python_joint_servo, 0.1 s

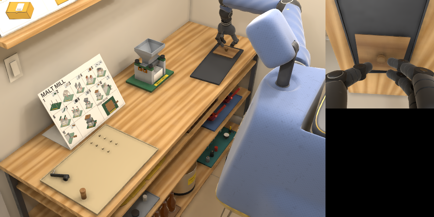R joints 108 74 -124 59 -72 -7 76, 644 -1045 75, 0 -34 -94, 100 0 0, 32, tips 0 -28 176, 15 26 178, -15 27 178. Torso joints 665. Base. Camera -146 1031 1297, 41 -67 -63, -85 -53 1
arm.servo_j([1.880, 1.294, -2.171, 1.038, -1.257, -0.115, 1.323])
arm.gripper.move(0.032)
arm.move_thumb(0.000, -0.028, 0.176)
arm.move_index(0.015, 0.026, 0.178)
arm.move_middle(-0.015, 0.027, 0.178)
torso.move(0.665)
base.move(0.000, 0.000, 0.000)

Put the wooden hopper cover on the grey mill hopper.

arm.servo_j([1.840, 1.290, -2.166, 1.033, -1.224, -0.107, 1.330])
arm.gripper.move(0.033)
arm.move_thumb(0.000, -0.029, 0.176)
arm.move_index(0.015, 0.027, 0.178)
arm.move_middle(-0.015, 0.026, 0.178)
